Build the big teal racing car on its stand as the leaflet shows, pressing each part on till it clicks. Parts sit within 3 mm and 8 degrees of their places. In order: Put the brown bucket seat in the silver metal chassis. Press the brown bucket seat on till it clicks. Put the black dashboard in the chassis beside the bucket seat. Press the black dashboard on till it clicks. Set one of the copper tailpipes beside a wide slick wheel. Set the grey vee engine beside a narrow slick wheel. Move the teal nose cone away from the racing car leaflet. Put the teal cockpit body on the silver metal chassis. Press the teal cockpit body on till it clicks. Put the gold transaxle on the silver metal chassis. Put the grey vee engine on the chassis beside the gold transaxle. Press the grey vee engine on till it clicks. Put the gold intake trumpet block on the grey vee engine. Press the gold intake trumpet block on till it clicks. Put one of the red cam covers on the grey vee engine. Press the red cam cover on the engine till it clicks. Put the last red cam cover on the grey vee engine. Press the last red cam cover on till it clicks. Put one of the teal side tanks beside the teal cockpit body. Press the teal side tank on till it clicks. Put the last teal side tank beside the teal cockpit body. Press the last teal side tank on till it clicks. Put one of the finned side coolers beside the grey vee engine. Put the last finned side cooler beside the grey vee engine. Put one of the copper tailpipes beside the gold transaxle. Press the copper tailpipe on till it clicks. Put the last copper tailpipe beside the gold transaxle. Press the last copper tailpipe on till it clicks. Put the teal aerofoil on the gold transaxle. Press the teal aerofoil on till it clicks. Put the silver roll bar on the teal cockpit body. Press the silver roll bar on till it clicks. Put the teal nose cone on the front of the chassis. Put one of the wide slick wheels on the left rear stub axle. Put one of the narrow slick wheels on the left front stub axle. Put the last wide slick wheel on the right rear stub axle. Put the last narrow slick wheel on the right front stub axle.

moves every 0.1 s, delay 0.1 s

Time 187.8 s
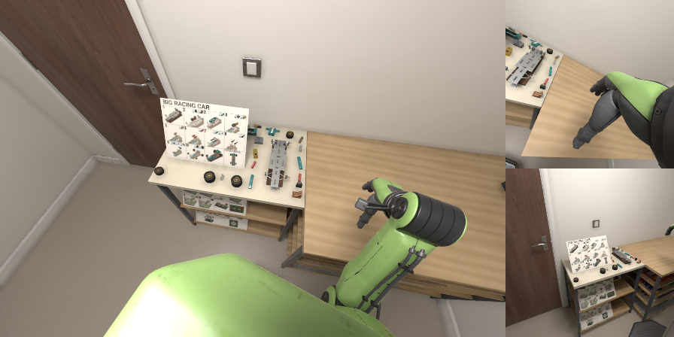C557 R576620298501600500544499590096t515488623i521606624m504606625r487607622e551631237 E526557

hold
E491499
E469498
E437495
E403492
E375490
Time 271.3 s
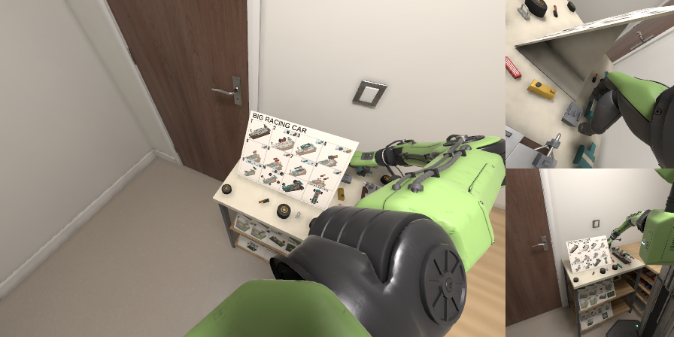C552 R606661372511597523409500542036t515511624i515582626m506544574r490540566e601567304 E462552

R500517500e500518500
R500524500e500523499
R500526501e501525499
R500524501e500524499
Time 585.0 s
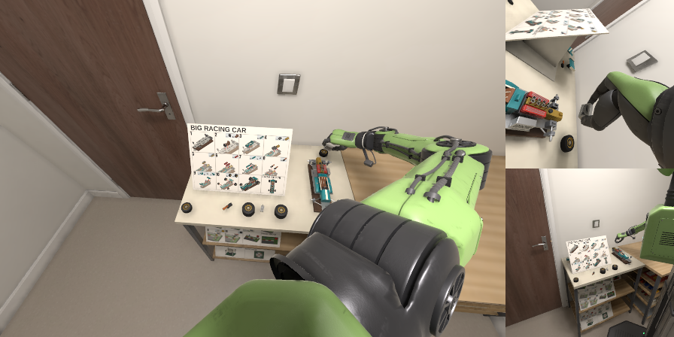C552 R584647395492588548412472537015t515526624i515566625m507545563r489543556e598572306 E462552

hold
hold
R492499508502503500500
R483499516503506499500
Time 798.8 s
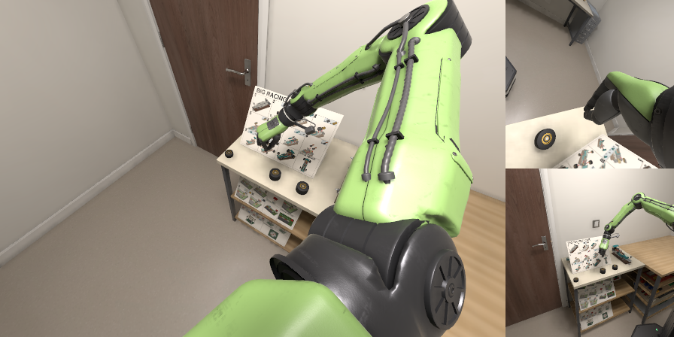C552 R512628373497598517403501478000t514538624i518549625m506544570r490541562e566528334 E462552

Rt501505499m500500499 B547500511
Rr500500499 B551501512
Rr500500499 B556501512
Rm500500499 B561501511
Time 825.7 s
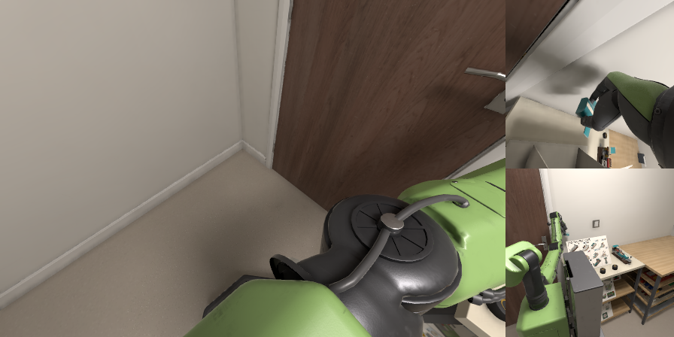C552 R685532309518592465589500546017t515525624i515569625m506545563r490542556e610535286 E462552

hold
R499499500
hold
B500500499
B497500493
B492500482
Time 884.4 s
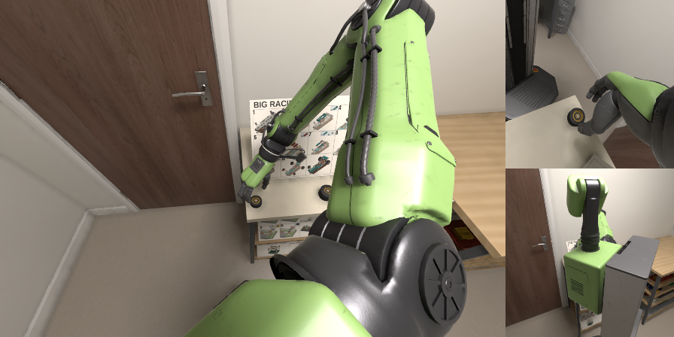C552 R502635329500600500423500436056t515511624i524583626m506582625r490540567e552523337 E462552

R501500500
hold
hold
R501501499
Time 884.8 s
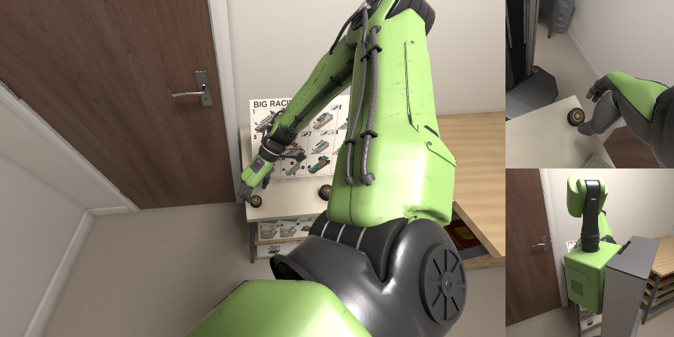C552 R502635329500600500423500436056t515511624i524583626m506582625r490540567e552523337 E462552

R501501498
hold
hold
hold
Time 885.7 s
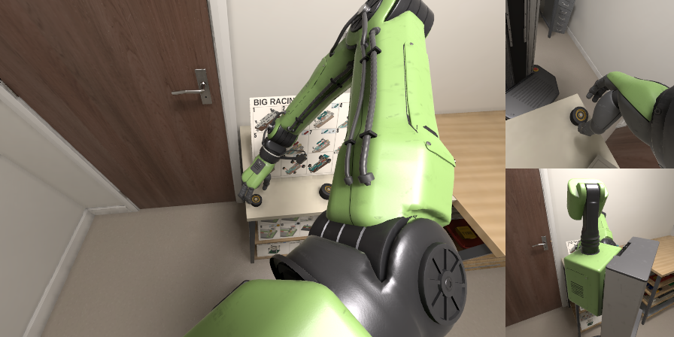C552 R503636329500600500423500436056t515511624i524583626m506582625r490540567e552524338 E462552

R499524500e500523500
R499520500e500521500
R499513500e500514500
hold
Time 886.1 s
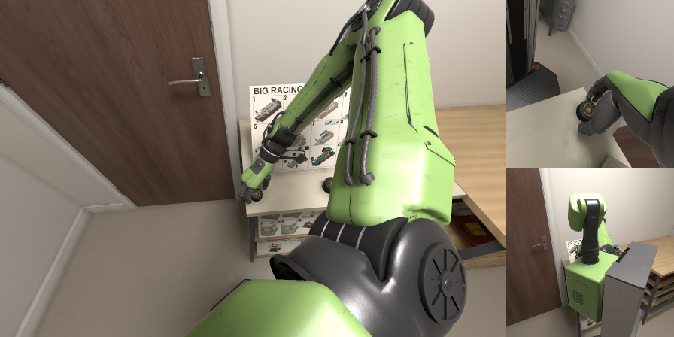C552 R503635329500600500423500436056t515511624i524583626m506582625r490540567e552524337 E462552

hold
hold
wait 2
Rt500505500i500495500m500495500
hold
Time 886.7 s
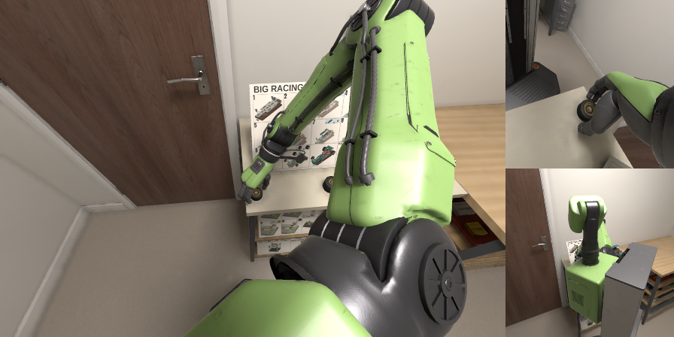C552 R503635329500600500423500436056t515512624i524583626m506582625r490540567e552524337 E462552

Rt500505500i500495500
Rt500504500i500495500m500496500
Rt500504500i500495500m500496500
Ri500495500m500496500
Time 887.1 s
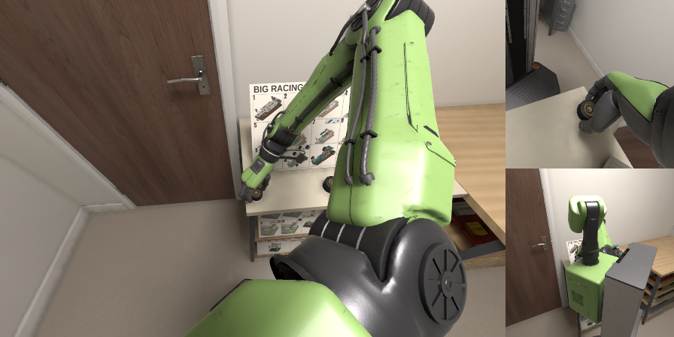C552 R503635329500600500423500436044t515517624i524576626m506576625r490540567e552524337 E462552

Rt500504500i500494500m500496501
Rt500499500i500499500m500496500
Rt500501500i500498500m499500500
Rt501517497i499491498m500494498r500500498
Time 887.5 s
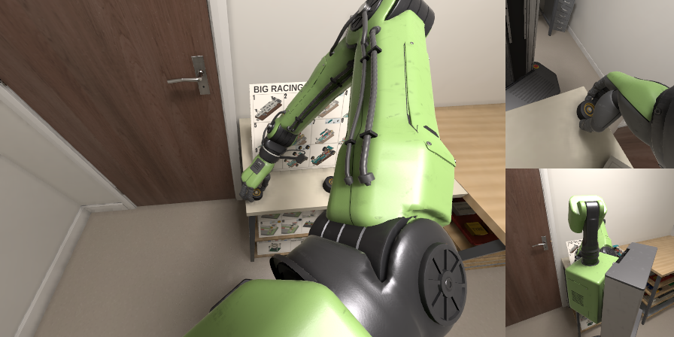C552 R503635329500600500423500436041t515517625i524573626m506573626r490540567e552524337 E462552

Rt503534490i498483496m500487495r500500497
Rt504543483i498478493m500480492
Rr500500497
Rt505542483i497476492m499479492r500500497
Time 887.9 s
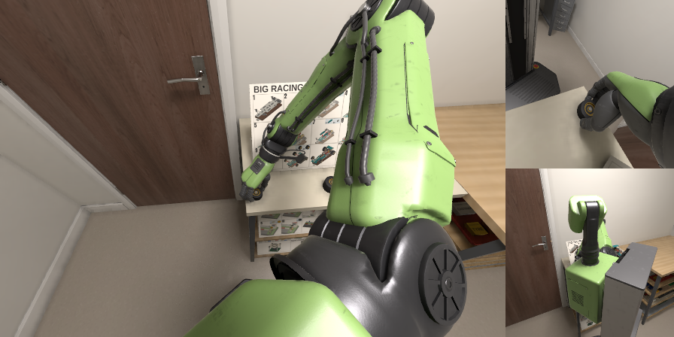C552 R503635329500600500423500436035t515522624i525572625m507572625r490540564e552524337 E462552

hold
Rr500500497
hold
R500498500r500501497
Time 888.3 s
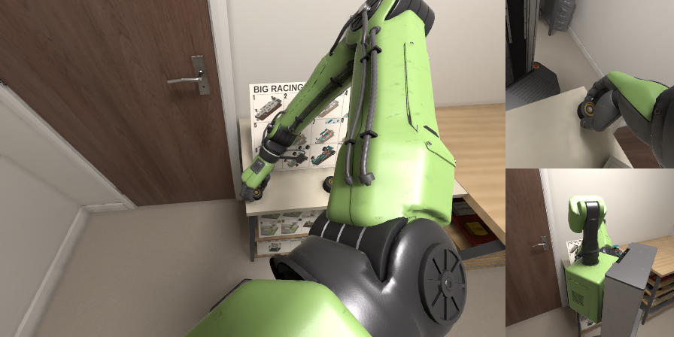C552 R503635329500600500423500436035t514521624i524571625m506572625r490540560e552524337 E462552

R500494500e500494500
R500488500e500488500
R500482499r500501498e500482500
R500476499e500478500
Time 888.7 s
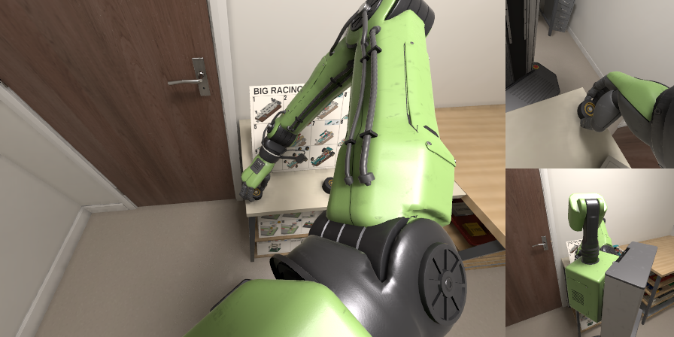C552 R503635329500600500423500436035t514521624i524571625m506572625r490541558e552523337 E462552

R500471500e500475499
R500471500t507542482r500501499e500474499
R501474500e500476500
R502475499e500477500
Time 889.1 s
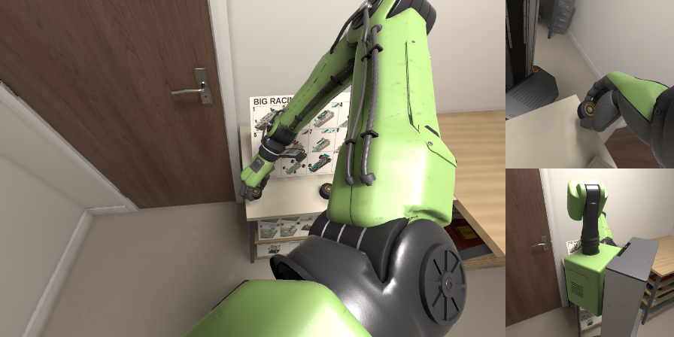C552 R502634329500600499423499436035t515521624i524571625m506572625r490542556e552522337 E462552

R502476499e500477500
R502475499e500477500
R502476499e500477500
R502475500e500477500
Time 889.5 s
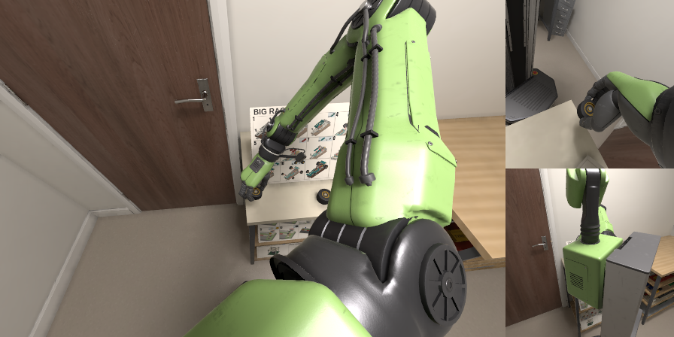C552 R502634329500600499423499436035t516521624i524571625m506571625r490543556e552522337 E462552

R502475500e500477500
R502475500e500477500
R501475499e500477500
R501476499e500477500
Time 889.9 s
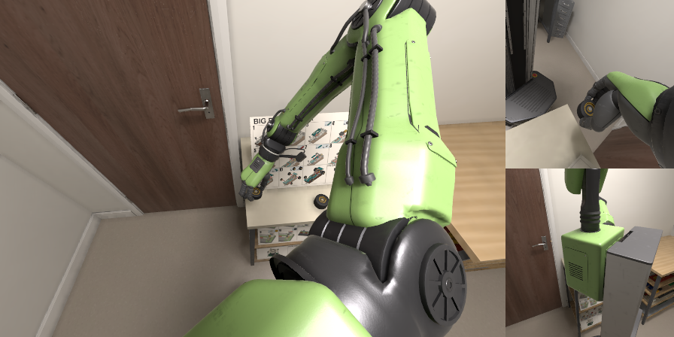C552 R502634329500600499423499436035t516521624i524571625m506571625r490543556e552522337 E462552

R501479499e500478500
R502485499e500483501
R501492500
hold
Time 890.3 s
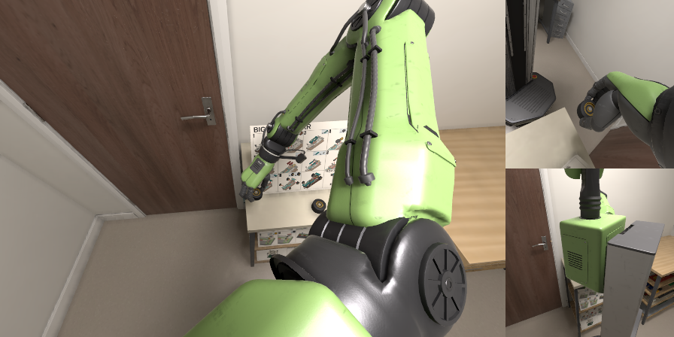C552 R503636328500600500423500436035t516521624i524571625m506571625r490543556e552524338 E462552

hold
R499499500
hold
hold
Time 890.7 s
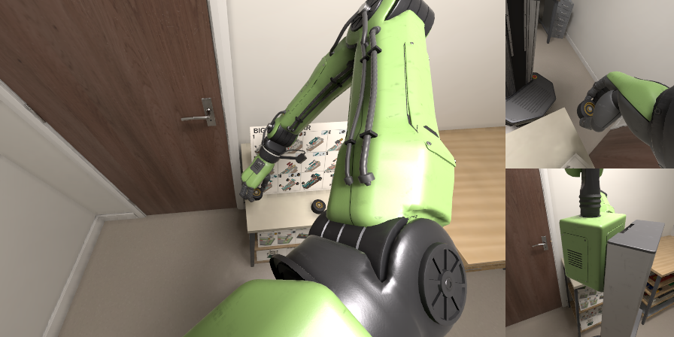C552 R503635329500600500423500436035t516521624i524571625m506571625r490543556e552524337 E462552

B495500502
B483500506
B468500511
B454499515
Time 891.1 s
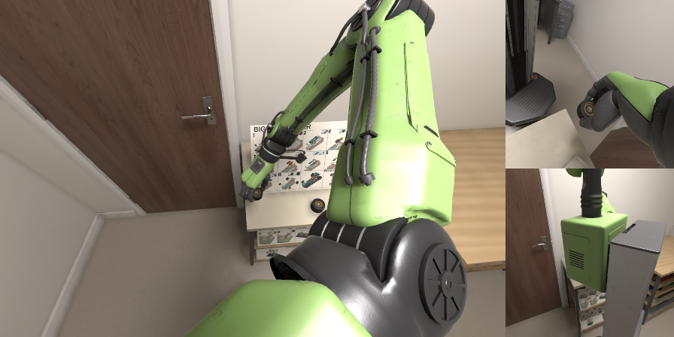C552 R503636328500600500423500436035t516521624i524571625m506571625r490543556e553524336 E462552

B445499518
B442499518
Rt504542483 B445499517
B454499515
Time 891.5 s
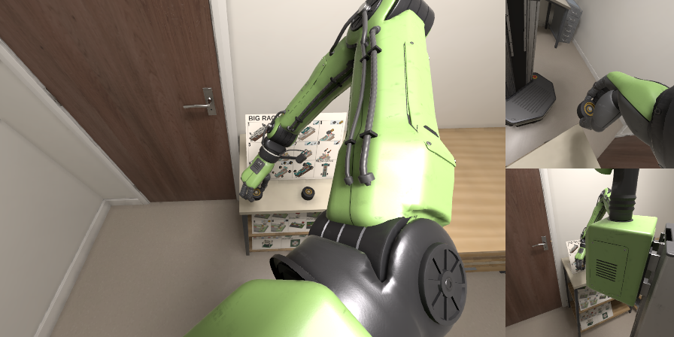C552 R502635329500600500423500436035t516521624i524571625m506571625r490543556e552524338 E462552

B468500511
B484500505
hold
hold
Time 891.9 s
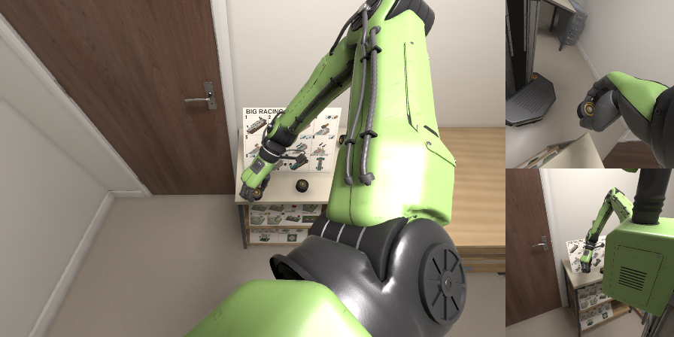C552 R502635329500600500423500436035t516521624i524571625m506571625r490543556e552524338 E462552

hold
hold
hold
R500501506503502502500
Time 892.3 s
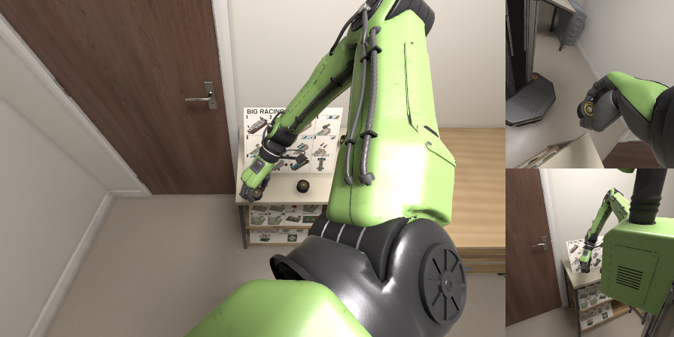C552 R502635329500600500423500436035t516521624i524571625m506571625r490543556e552524338 E462552

R499503516507504503500
R499504525511507505500
R501504530514509506500
R503503532516509506500
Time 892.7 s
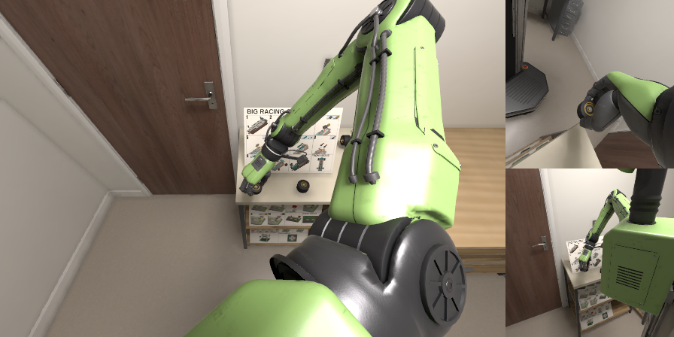C552 R502637338494599514418503444035t516521624i524571625m506571625r490543556e560526336 E462552

R505502533516510505500
R507502534516511504500
R509502534516511504500
R511501533515511503500
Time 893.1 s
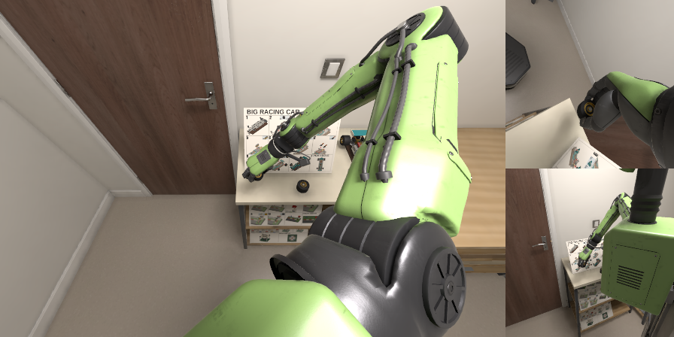C552 R505637353492592537410509458035t516521624i524571625m506571625r490543556e571532332 E462552

R514500532515512502500
R517500531515512501500
R519500530515512500500
R522500529514513499500
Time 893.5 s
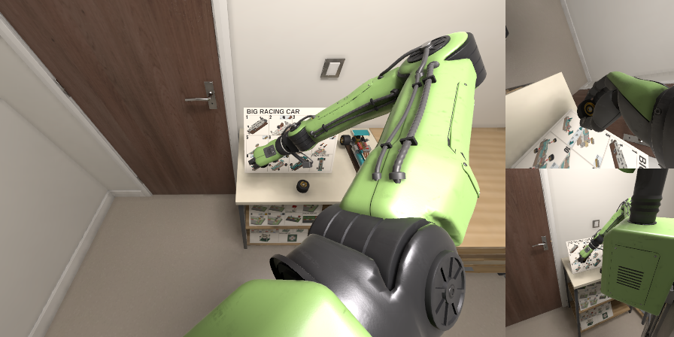C552 R512637367498582557404514476035t516521624i524571625m506571625r490543556e580539328 E462552

R524499527514514498500
R527500525513514497500
R529500524513514496500
R532501522512514496500
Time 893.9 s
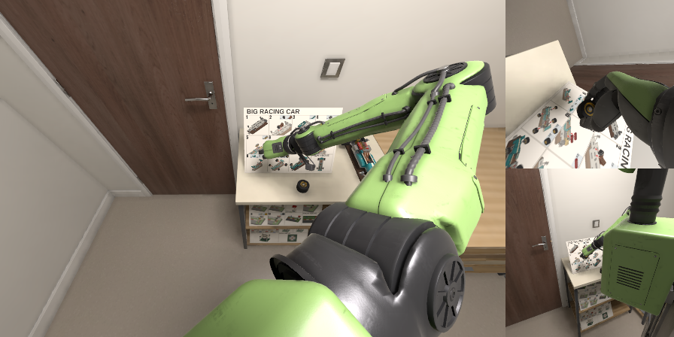C552 R524637379514570570402520499035t516521624i524571625m506571625r490543556e588547322 E462552

R534501520511515495500
R535501517510516494500
R536501515509516493500
R538502513508516492500
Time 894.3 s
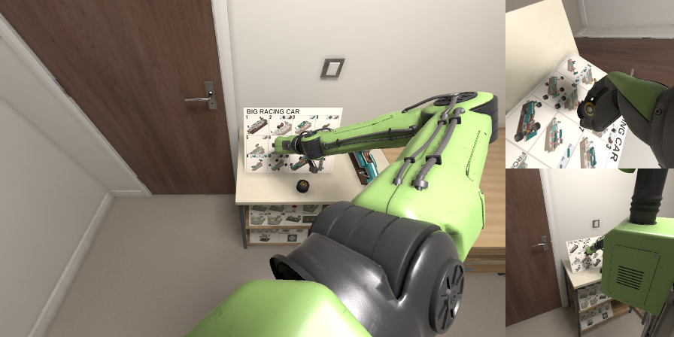C552 R539637387535558574406526524035t516521624i524571625m506571625r490543556e594556316 E462552

R540502512507516491500
R541502509506516491500
R541502507505516490500
R541501505505516490500
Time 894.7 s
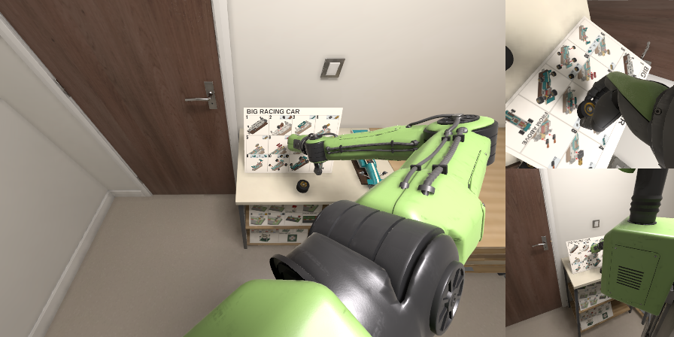C552 R557638391558545568418534547035t516521624i524571625m506571625r490543556e597564311 E462552

R541500504504516489500
R541500501503515489500
R541500499502516489500
R541500497501516489500
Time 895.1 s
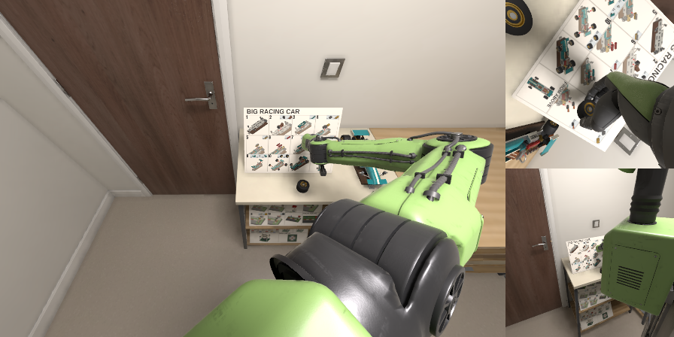C552 R575637391578532554437543565035t516521624i524571625m506571625r490543556e598571307 E462552

R540500495500516489500
R539498494499515489500
R538498491498516489500
R537499488498516489500
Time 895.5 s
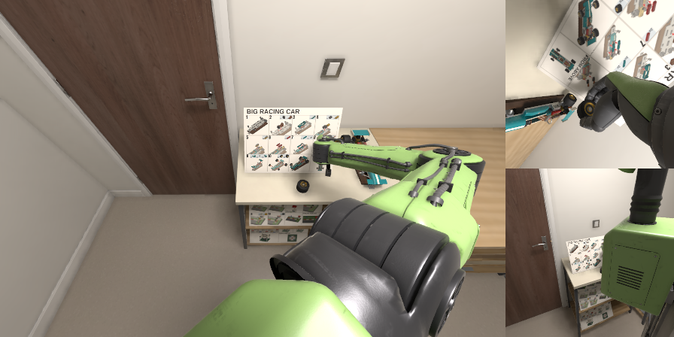C552 R592637388592519534461552576035t516521624i524571625m506571625r490543556e597578305 E462552

R535499486497516489500
R533499484496515490500
R530500482495515491500
R525500482495514492500
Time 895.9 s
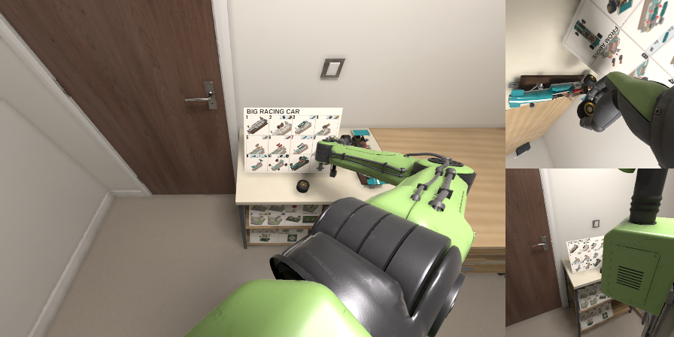C552 R607637381599507512486560579035t516521624i524571625m506571625r490543556e596582303 E462552

R520500484496512493500
R514500487497508495500
R509500491497506497500
R505500495
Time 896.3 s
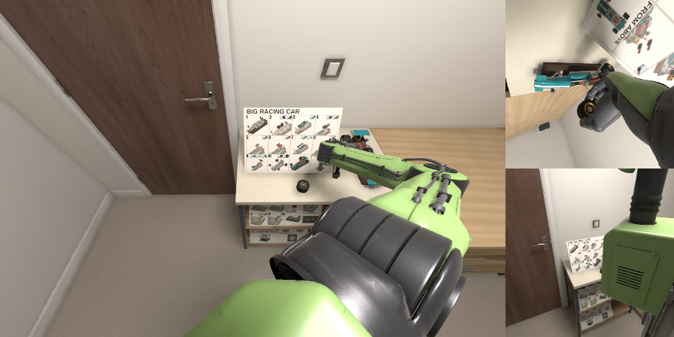C552 R613637375600500499501565576035t516521624i524571625m506571625r490543556e595585302 E462552

hold
R500499499500500500500
hold
R499500500
R499503500t504542482i496476492m500481493e500504500
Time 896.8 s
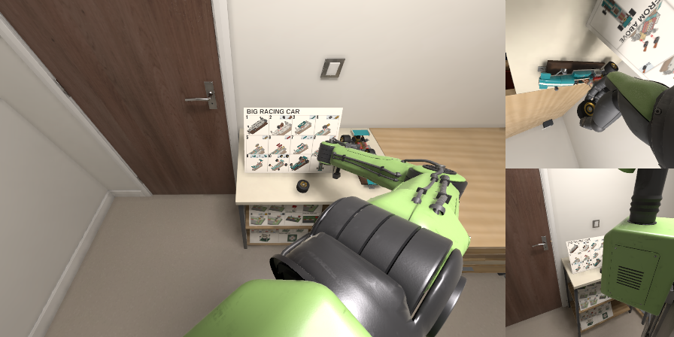C552 R614637374600499498502565576035t516521624i524571625m506571625r490543556e595586302 E462552

R500510500e500510500
R500518500e500517500
R500524500e500523500
R499529500e499526499
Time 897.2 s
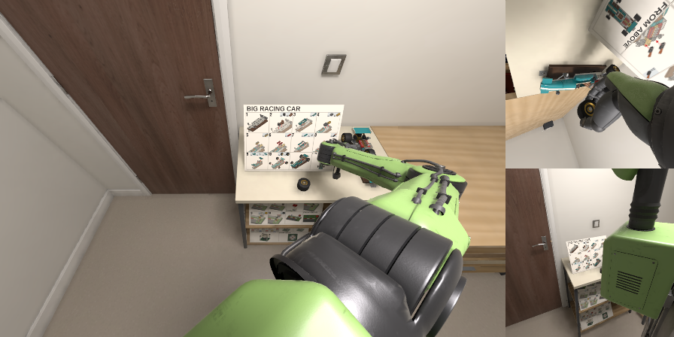C552 R614637374600499498502565576035t515521624i523571625m507572625r490543556e595586302 E462552

R499528500e499526499
R499525501e499524500
R499522501e500523500
R499524500e500523500
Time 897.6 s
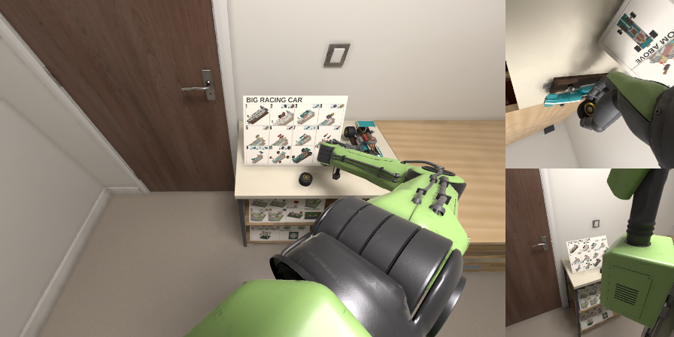C552 R614638374600500498501565576035t515521624i523571625m507572625r490543556e595586302 E462552

R500524500e500523500
R500525500e500524500
R499523500e500523500
R499520500e500522501
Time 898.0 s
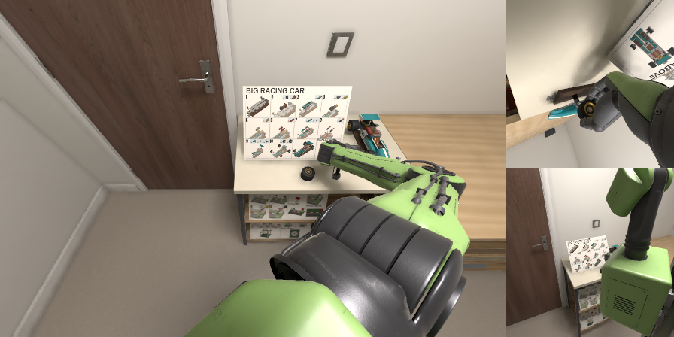C552 R614638374600500498502565576035t515521624i523571625m507572625r490543556e595586302 E462552

R499514501e501517501
hold
R500500500
hold
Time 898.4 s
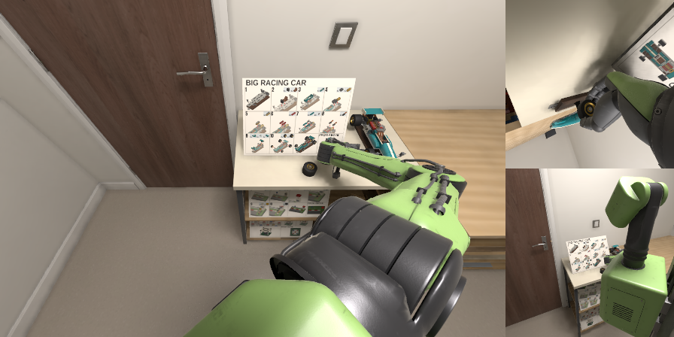C552 R613637374600499498502565576035t515521624i523571625m507572625r490543556e595586302 E462552

hold
hold
R501501500499502500500
R502502500498503500500
